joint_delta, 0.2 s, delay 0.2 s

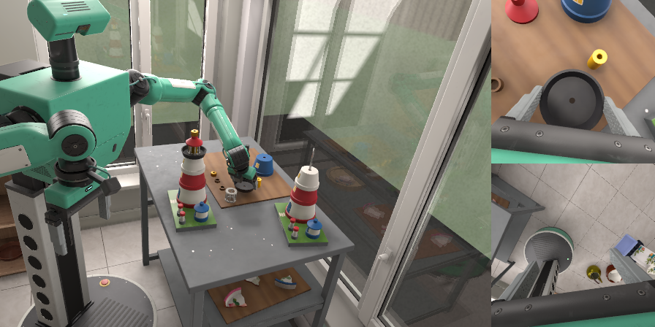R joints 142 73 -119 125 -67 99 -130, 413 -358 427, 0 0 -100, 0 -100 0, 110. L joints 43 72 -72 111 -137 89 131, 454 519 56, 4 50 -87, 100 -8 0, 93. Torso joints 711. Base. Camera 874 -805 945, -27 83 -50, 93 36 11

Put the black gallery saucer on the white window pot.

L592520517538536523344496 B500500500
